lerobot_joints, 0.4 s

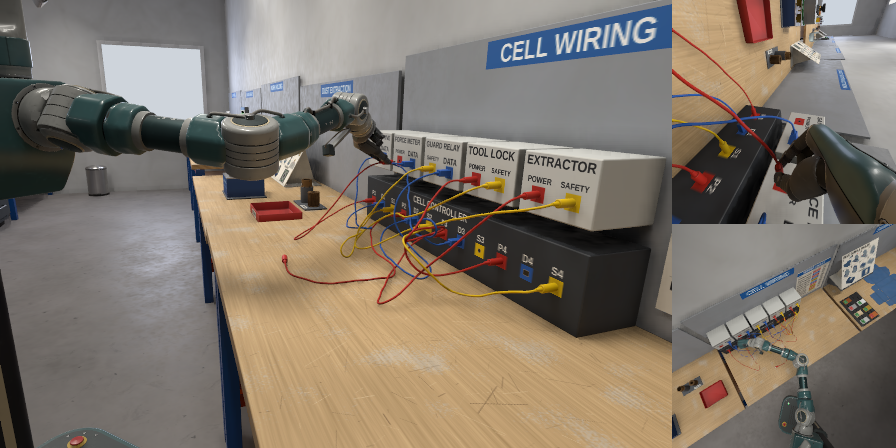R joints 59 76 -45 76 83 -42 -69, 640 -561 207, 56 -54 -62, 70 71 1, 0, tips 14 37 124, 16 58 126, 7 45 63, -10 43 56, -22 42 51. Torso joints 614. Base. Camera -466 -968 339, 87 43 -25, 45 -89 1
{"j1.pos": 58.8, "j2.pos": 75.8, "j3.pos": -44.8, "j4.pos": 76.3, "j5.pos": 83.4, "j6.pos": -41.9, "j7.pos": -69.1, "grip.pos": 0, "thumb_x.pos": 13.9, "thumb_y.pos": 37.1, "thumb_z.pos": 123.8, "index_x.pos": 15.9, "index_y.pos": 57.9, "index_z.pos": 125.8, "middle_x.pos": 6.6, "middle_y.pos": 45.3, "middle_z.pos": 62.5, "ring_x.pos": -10.4, "ring_y.pos": 42.6, "ring_z.pos": 55.9, "little_x.pos": -21.9, "little_y.pos": 41.7, "little_z.pos": 50.8, "t1.pos": 614.0, "forward.pos": 0.0, "left.pos": 0.0, "turn_left.pos": 0.0}

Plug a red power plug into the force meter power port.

{"j1.pos": 58.9, "j2.pos": 75.5, "j3.pos": -44.6, "j4.pos": 75.6, "j5.pos": 84.4, "j6.pos": -42.2, "j7.pos": -70.5, "grip.pos": 0, "thumb_x.pos": 19.0, "thumb_y.pos": 51.1, "thumb_z.pos": 119.3, "index_x.pos": 18.0, "index_y.pos": 42.9, "index_z.pos": 120.8, "middle_x.pos": 6.6, "middle_y.pos": 45.4, "middle_z.pos": 62.5, "ring_x.pos": -10.6, "ring_y.pos": 43.2, "ring_z.pos": 55.3, "little_x.pos": -21.5, "little_y.pos": 41.7, "little_z.pos": 50.8, "t1.pos": 614.0, "forward.pos": 0.0, "left.pos": -0.1, "turn_left.pos": 0.0}
